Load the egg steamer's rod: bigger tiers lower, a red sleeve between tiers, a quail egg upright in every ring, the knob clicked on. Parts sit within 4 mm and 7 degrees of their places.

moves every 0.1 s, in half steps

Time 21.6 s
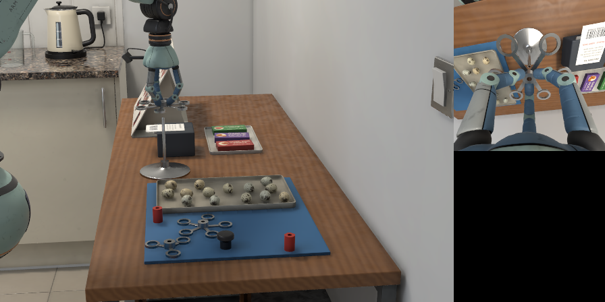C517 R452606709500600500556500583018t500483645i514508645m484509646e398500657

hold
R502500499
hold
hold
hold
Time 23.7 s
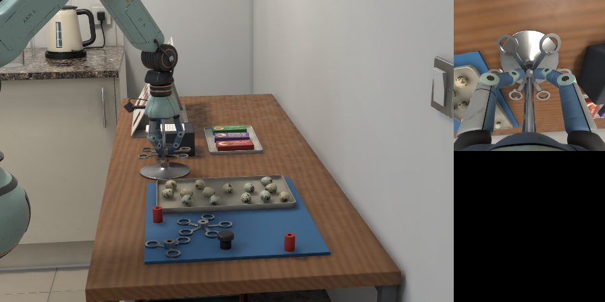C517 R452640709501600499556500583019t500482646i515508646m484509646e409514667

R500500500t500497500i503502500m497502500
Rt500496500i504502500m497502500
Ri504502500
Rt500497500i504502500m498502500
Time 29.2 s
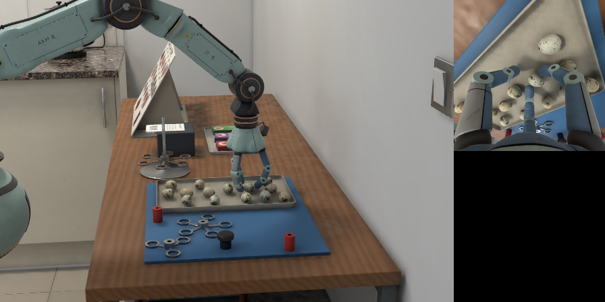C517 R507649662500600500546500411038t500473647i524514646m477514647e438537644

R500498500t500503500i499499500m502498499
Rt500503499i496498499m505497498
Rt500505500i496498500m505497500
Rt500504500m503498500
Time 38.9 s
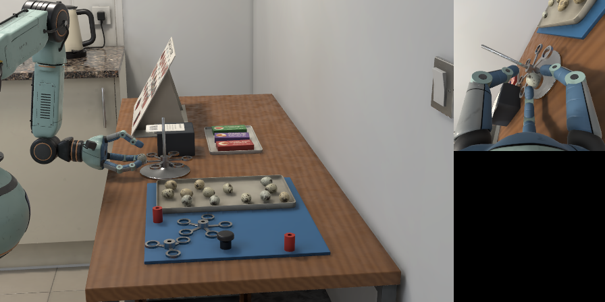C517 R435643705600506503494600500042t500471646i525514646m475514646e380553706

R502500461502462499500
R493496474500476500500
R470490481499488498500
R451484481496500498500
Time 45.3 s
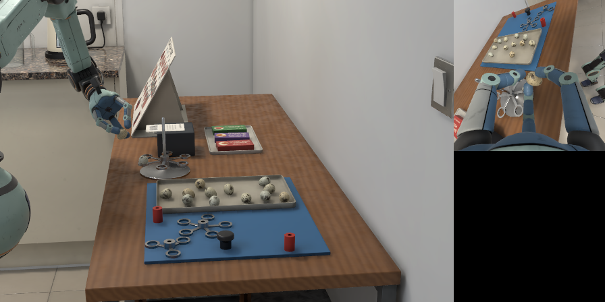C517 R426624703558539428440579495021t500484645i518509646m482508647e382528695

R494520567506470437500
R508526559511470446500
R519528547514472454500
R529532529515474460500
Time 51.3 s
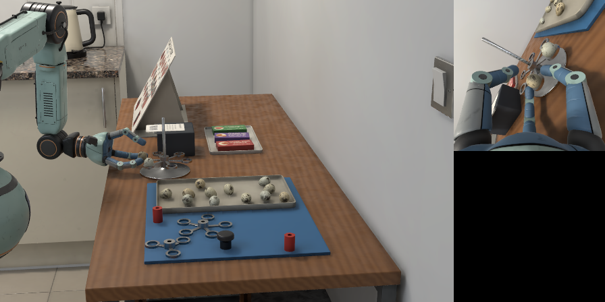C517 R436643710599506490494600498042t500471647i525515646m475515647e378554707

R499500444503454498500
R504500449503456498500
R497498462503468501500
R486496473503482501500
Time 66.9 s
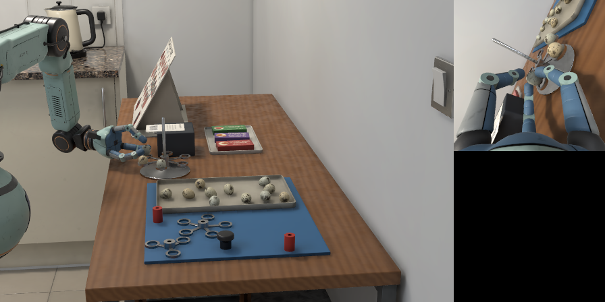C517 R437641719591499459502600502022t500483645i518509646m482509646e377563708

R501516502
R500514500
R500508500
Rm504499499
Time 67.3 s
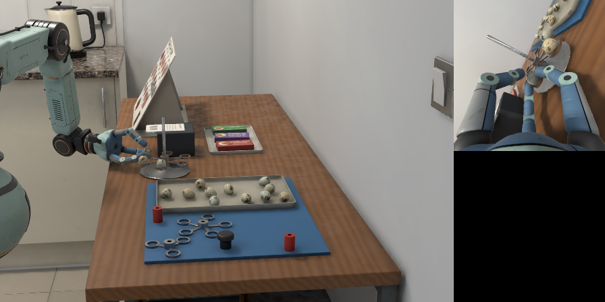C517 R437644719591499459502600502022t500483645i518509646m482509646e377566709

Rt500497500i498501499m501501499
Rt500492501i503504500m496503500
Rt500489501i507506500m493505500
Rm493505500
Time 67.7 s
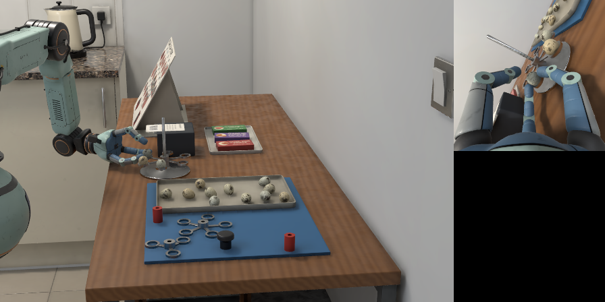C517 R437644719591499459502600502035t500474646i522513646m478512646e377566709

hold
Rm498502500
hold
hold
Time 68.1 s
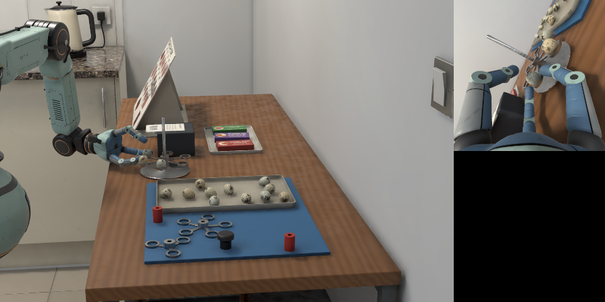C517 R437644719591499459502600502042t500471646i525514646m475515646e377566709

hold
hold
R503500489500496500500
R502500477500490500500
R493498466499476503500
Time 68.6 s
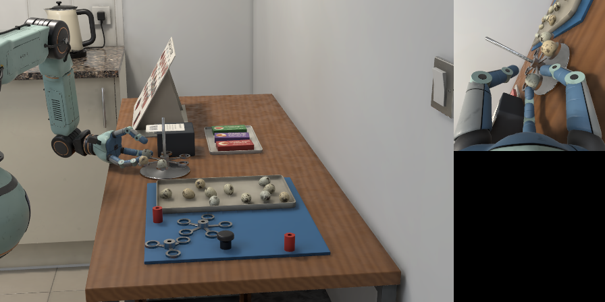C517 R438644717593499462502600502042t500471646i525514646m475515646e377564708

R484498458499462506500
R484498451499452506500
R492498449498448504500
R501498445498450504500
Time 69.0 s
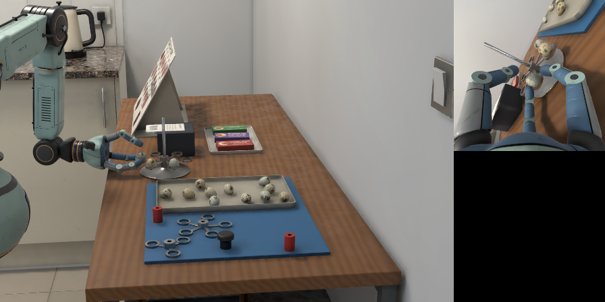C517 R435643708600502496498600501042t500471646i525514646m475515646e378556707

R506498449499454506500
R502498461499464506500
R490496473499478503500
R466488479
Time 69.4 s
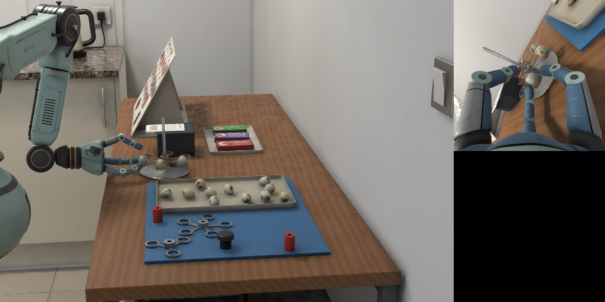C517 R435643701597506522494600499042t500471646i525514646m475515646e385556705

R445482480497500499500
R447474474492512498500t500503499i496498499m504498499
R463470466486522497500t500502500i498499500m502499500
R491464459483532499500t500502499i497498499m503498499
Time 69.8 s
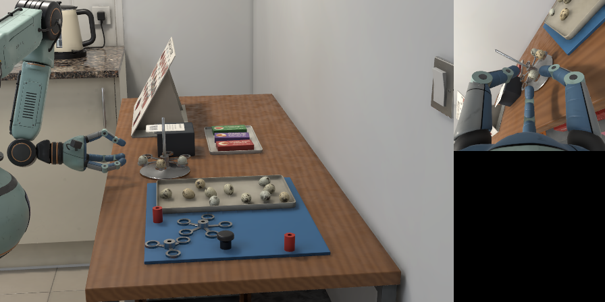C517 R424638694598506516495600494038t500473646i523513646m477514646e373551707

R515458451479540501500t500498501i501500501m499501501
R541452449475548506500t500502499i497498499m503498499
R563452450473556514500
R583454456474562523500t500501500i498499500m501499500
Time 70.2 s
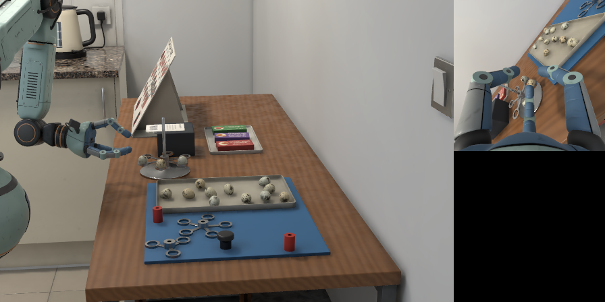C517 R432628682597511480485597480034t500474645i521512645m479513645e379535700

R594458466477562531500t500501500i498499500m502499500
R605460475485560540500t500498501i503502501m498501501
R611466481494558548500t500499501m498501501
R618472489508550551500
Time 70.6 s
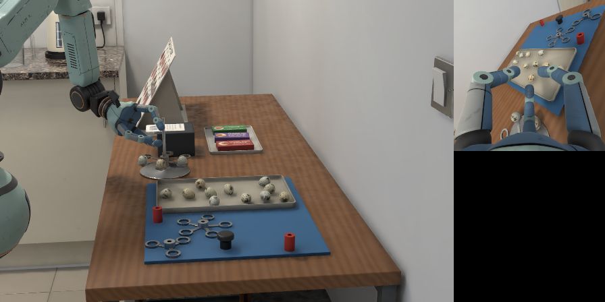C517 R453620674571532437448584485036t500473646i522513646m478513646e396520683

R625478493519542554500
R632486496533532553500
R637496500545522547500
R634510504553510533500
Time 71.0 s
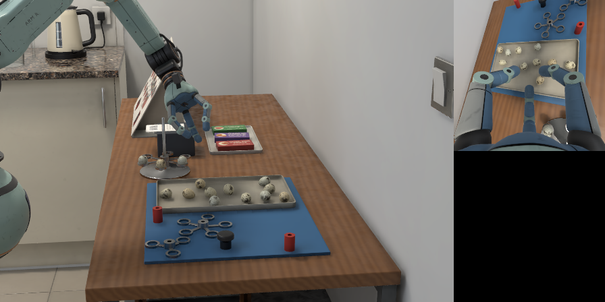C517 R477618672537564433422561515037t500473647i523513646m477513646e412518668

R630524505556500519500
R618542505554492507500
R603558503547488497500
R579570498538488489500
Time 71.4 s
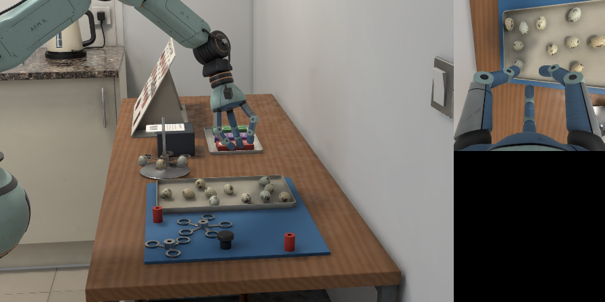C517 R504625673528589464416540535037t500473647i523513646m477513646e424524658

R558574495531490486500
R532564494520494490500
R514548496509496495500
R503526498
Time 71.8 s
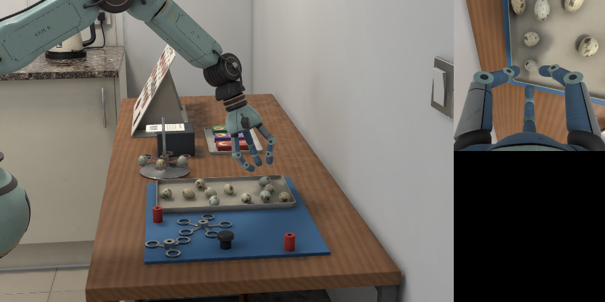C517 R516639672537592483417540538037t500473647i523514646m477513646e430530654

hold
hold
R498502501
hold
hold
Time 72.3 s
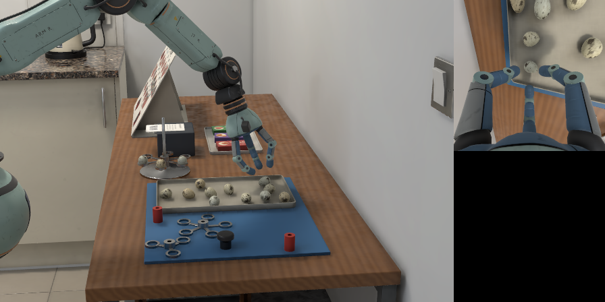C517 R516641672537591483417540538037t500473647i523514646m477513646e430531654

hold
R510510494
R523518488500498500500
R528524488
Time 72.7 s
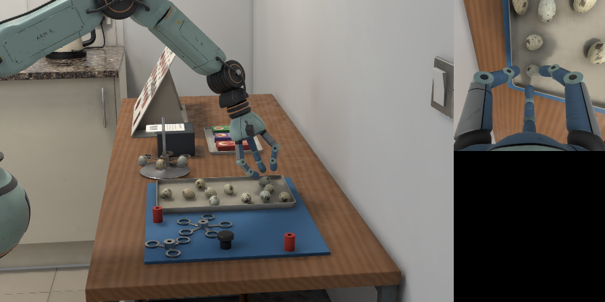C517 R519643670537592484416540537037t500473647i523514646m477513646e432533654

R523524488
R514522492499500498500
R503520498
R498512501
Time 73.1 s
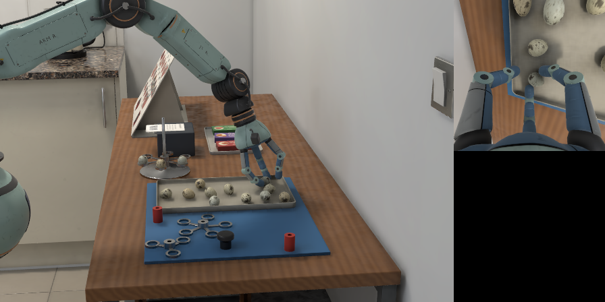C517 R522648669537591483416541537037t500473647i523514646m477513646e434538654

Rt500506500i496497500m505497500
R500500500t500502500i499499500m502499500
Rt500503499i496498499m505497499
Rt500505500i496498500m504498500
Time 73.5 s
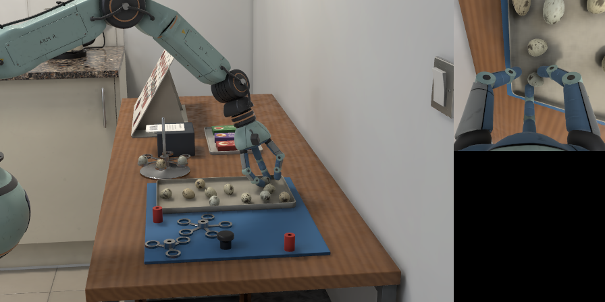C517 R522648669537591483417541537031t500476646i521512646m480512646e434538654

Rt500504500m504498500
Rt500504500i501501500m499501500
Rt500501500i499500500m502499500
Rt500502499i495498498m505497498
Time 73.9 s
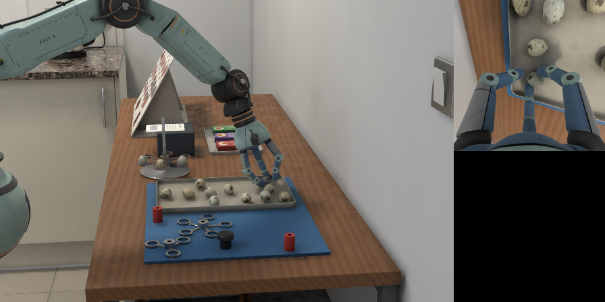C517 R522648669537591483417541537026t500481646i520511647m481510647e434538654

R500498500
R500492500t500502499m505498498
R500484500
R500482500
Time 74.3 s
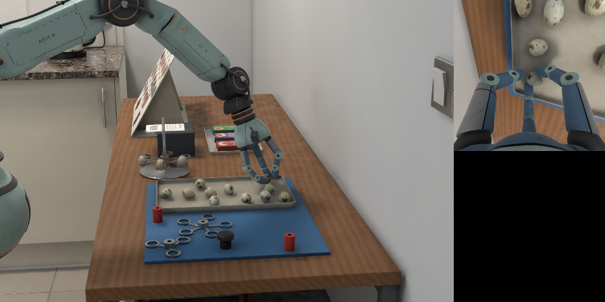C517 R521646669537591483417541537023t500483645i519510646m482508646e434537654

R500484500
hold
hold
R502500499
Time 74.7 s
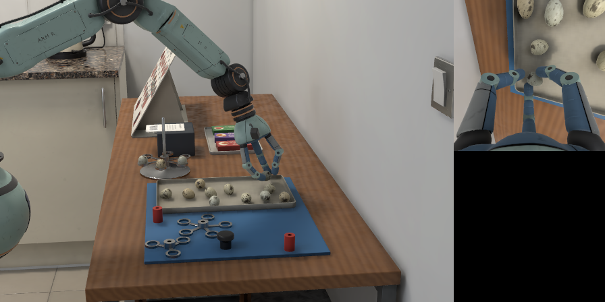C517 R521644669537591483417541537023t500483645i519510646m482508646e433536653

hold
hold
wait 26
R496482500498500501500
R490464499497500502500
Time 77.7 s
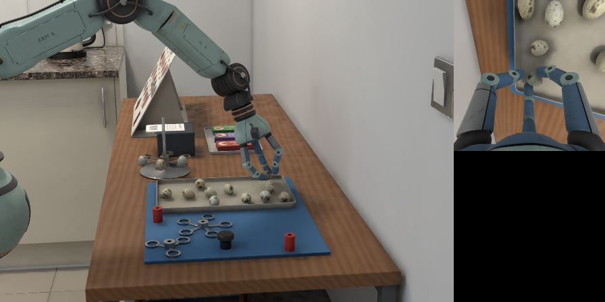C517 R522644669537591483416541537023t500483645i519510646m482508646e433535653

R472454493494502506500
R450452488491504508500
R422452487484506508500
R397454489475508509500
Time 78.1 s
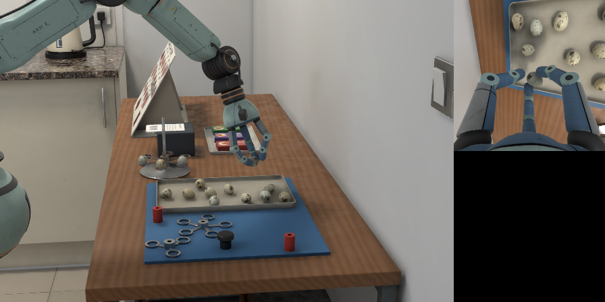C517 R511633667533591475416540536023t500483645i519510646m482508646e427524653

R379460495469508507500
R372470502466508502500
R370478510464506494500
R370482521461504486500
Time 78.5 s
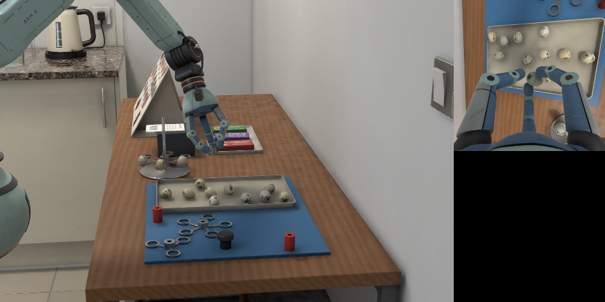C517 R484625667531583453417548530023t500483645i519510646m482508646e414513660

R370488533461502479500
R372494544463498471500
R376498558467494462500
R382502568473490456500
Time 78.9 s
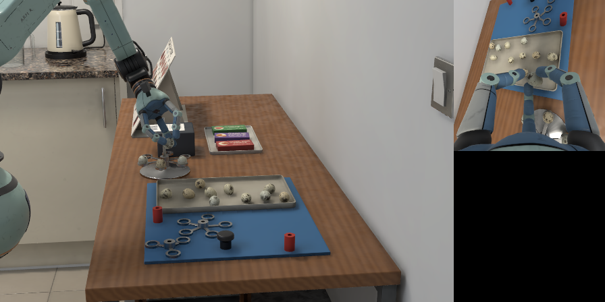C517 R457622676547559435430570513023t500483645i519510646m482508646e400515676

R392508581480484452500
R403512590486480450500
R417518598491478451500
R435522601497476453500
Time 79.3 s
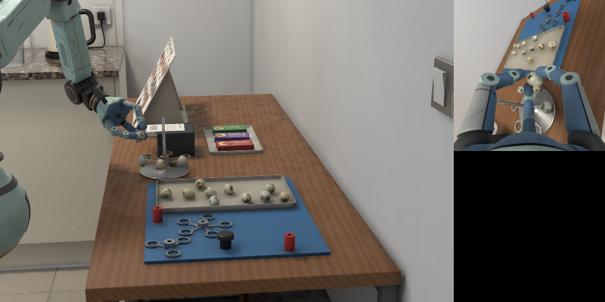C517 R439623693570532436456590497023t500483645i519510646m482508646e383529695

R457528594501478460500
R478530582503480470500
R501532558504484479500
R517534534504488483500
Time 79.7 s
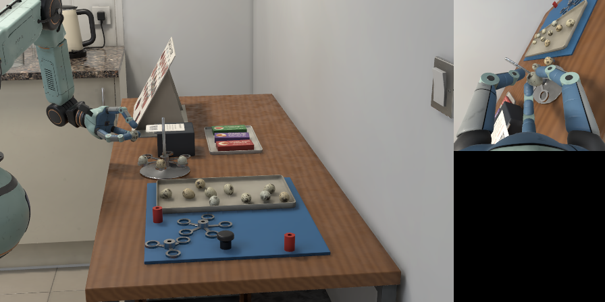C517 R431629715586509450485599493023t500483645i519510646m482508646e375547706

R526532512501492490500
R527528498501494494500
R517516494
hold
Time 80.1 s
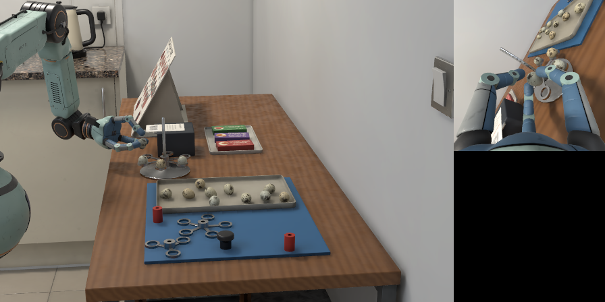C517 R436635716588505453491599493023t500483645i519510646m482508646e377554707

R500500500
hold
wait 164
R501502502
R505510509499500503500
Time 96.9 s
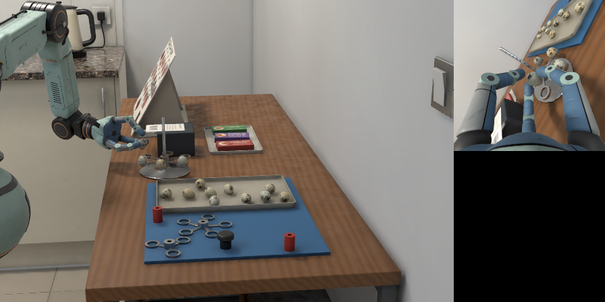C517 R436635716588505453490599493023t500483645i519510646m482508646e377554707

R508518514499500506500
R509524515499502506500
R509526515498502504500
R507522512
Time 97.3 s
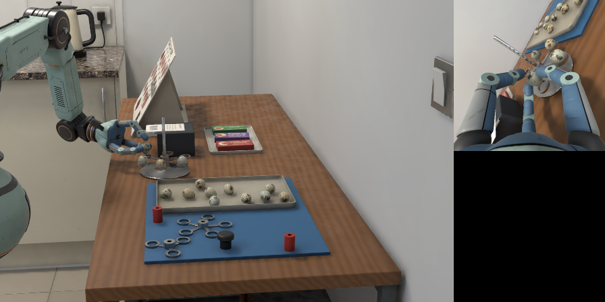C517 R438639719588508452487599493023t500483645i519510646m482508646e378559708

R505518504
R503514501
R500514500
hold
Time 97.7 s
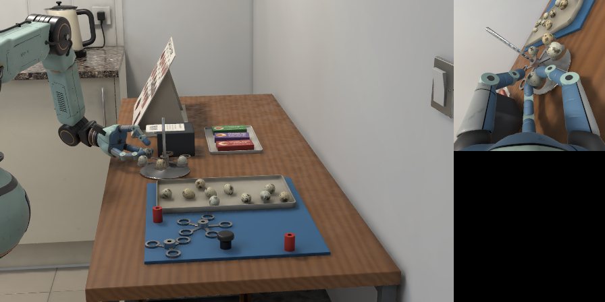C517 R439643720588508452487599492023t500483645i519510646m482508646e379562708

hold
R500500500t500497500i498500499m502501499
Rt500492501i502503500m497504500
Rt500489501i505504500m493506500
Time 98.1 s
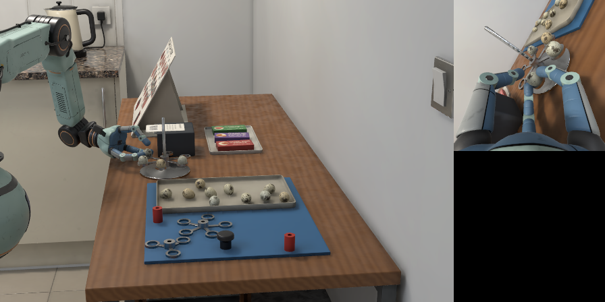C517 R439643720588508452487599492024t500482645i520510646m482509646e379563708

Rt500491501i505504500m493506500
hold
hold
hold
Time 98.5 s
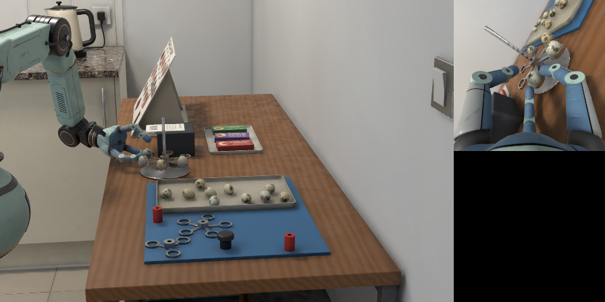C517 R439643720588508452487599492042t500471647i525514646m475515646e379563708

hold
hold
hold
hold
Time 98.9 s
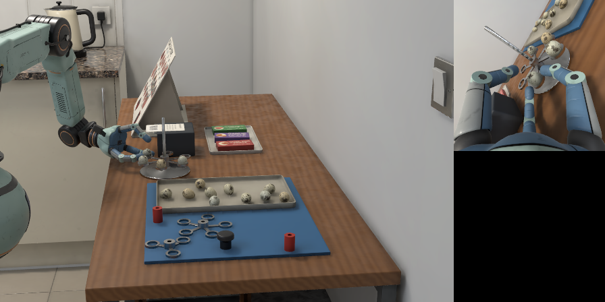C517 R439643720588508452487599492042t500471647i525514646m475515646e379563708

hold
hold
R497498488501494502500
R494496475503486501500
R488496465506472499500
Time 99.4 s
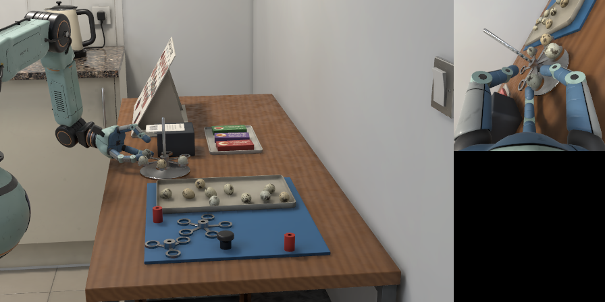C517 R438643717590509457487599492042t500471647i525514646m474515646e378559708

R482498459508460498500
R483500454508454498500
R490502450508450498500
R498502447510450496500
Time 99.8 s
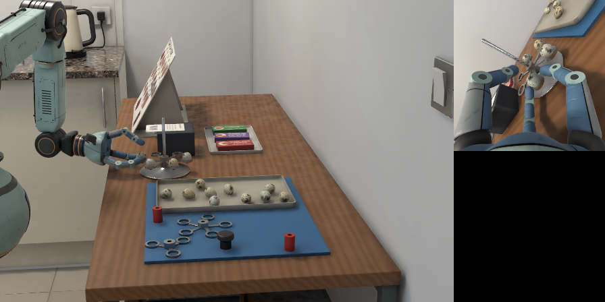C517 R435643709599508491491599494042t500471647i525514646m474515646e377552706

R504502449510452496500
R507502458506460499500
R502500468504470500500
R479494478503484498500
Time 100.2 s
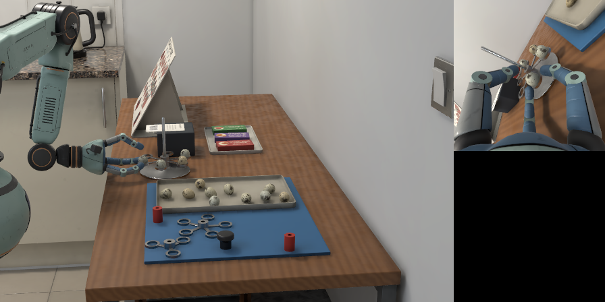C517 R436643701597507522494600498042t500471647i525515646m474515646e386555704

R458488481
R454480479501508497500t500503499i496498499m504498499
R463476471500518496500t500502500i498499500m502499500
R479470459499534494500t500503499i497498499m503498499
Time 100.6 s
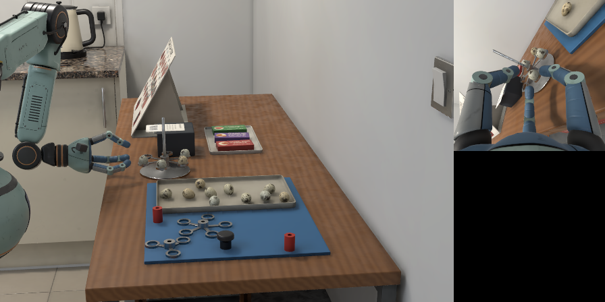C517 R427639696598505519496600498038t500473646i523513646m476514646e377554707

R491462444499550491500t500500501i500500501m500500501
R503456437500564493500t500502499i497498499m503498499
R515456432502572496500t500499501i501501501m499501501
R525458438506576501500m499500501
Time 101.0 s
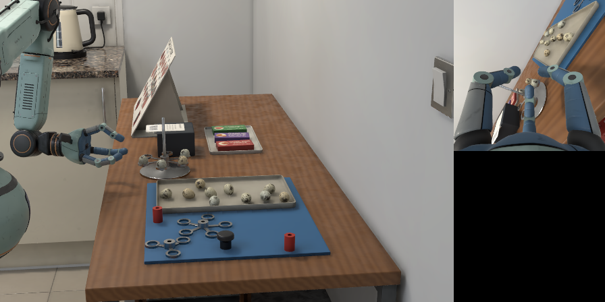C517 R427630681597500476500600500035t500474646i522513646m478513646e374544705

R535460443509576504500
R545464451514574508500i501500500
R553470460518570510500
R559476470521564511500
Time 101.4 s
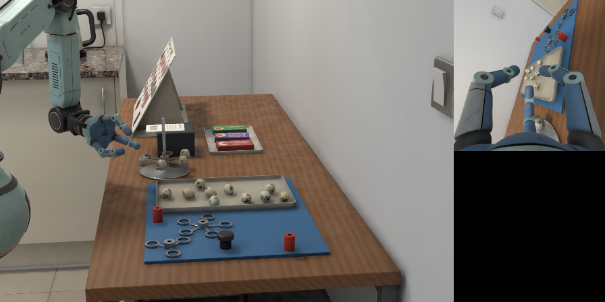C517 R435623668570510429497599511039t500473647i523513646m476514647e389532695

R564480477525560513500
R572488486530558514500
R578494494536558513500
R582500503542556512500
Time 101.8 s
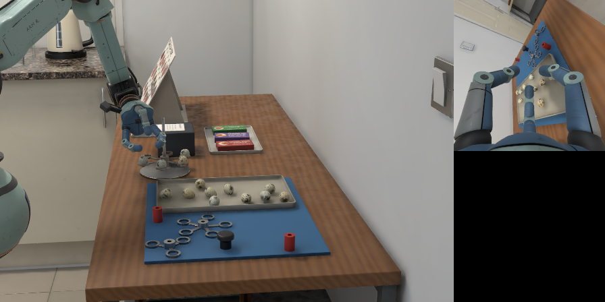C517 R447620664535530411496595531039t500473647i524513646m476514647e405526682

R583506510547554511500
R585516516552550508500
R585524520556546503500
R580534523557542498500
